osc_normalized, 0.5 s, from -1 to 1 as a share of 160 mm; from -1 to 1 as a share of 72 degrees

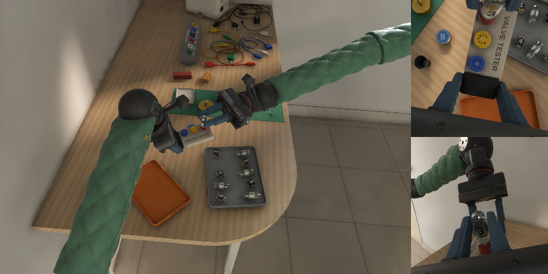R 759 191 208, 3 100 6, 98 -4 19, 23. L 781 275 147, 10 -44 -89, -95 23 -22, 49. Camera 299 524 781, 53 -39 -75, -56 -83 3

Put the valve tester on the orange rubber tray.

[-0.006, 0.000, 0.001, 0.001, 0.003, 0.000, -0.79, 0.000, 0.000, 0.000, 0.000, 0.000, 0.000, 0.28]
